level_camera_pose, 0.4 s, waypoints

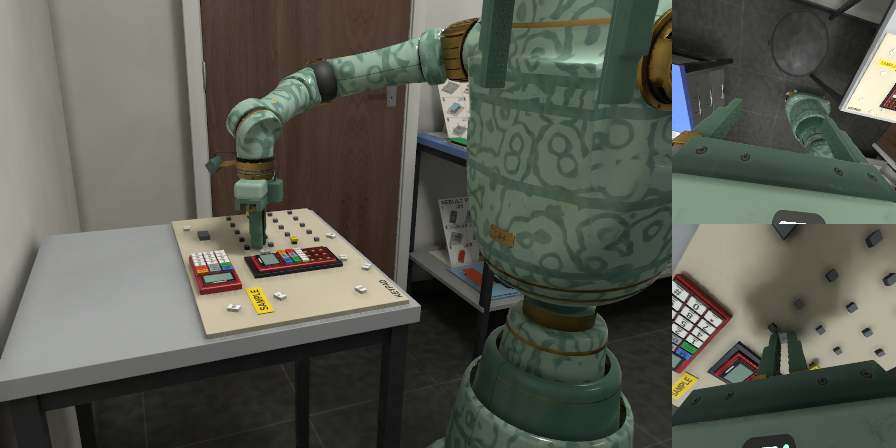R -135 348 910, 1 100 0, 13 0 99, 11. L 152 22 394, 0 100 0, -38 0 93, 110. Base. Camera 372, 1 33 95, 100 -2 0
R466587478501600500513500599011 L538505348500600500462500593110 B500500500

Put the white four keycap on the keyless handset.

R466586477501600500512500599009
